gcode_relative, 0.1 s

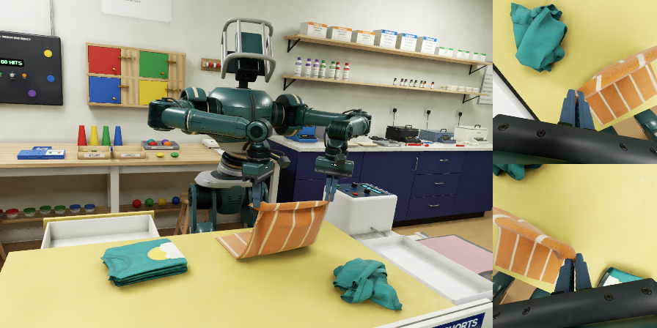R 533 -134 1025, 4 6 -100, 66 -75 -2, 5. L 537 112 1029, 6 -5 -100, -67 -74 0, 3. Base. Camera 1398 -563 1368, -89 39 -23, 39 92 8

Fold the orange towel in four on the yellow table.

T1 G91 G1 X-7.3 Y0.1 Z-2.7 A-0.6 B0.5 C0.7 S1.4
T2 G91 G1 X-10.5 Y-1.9 Z-2.6 A0.7 B0.7 C-0.9 S0.3
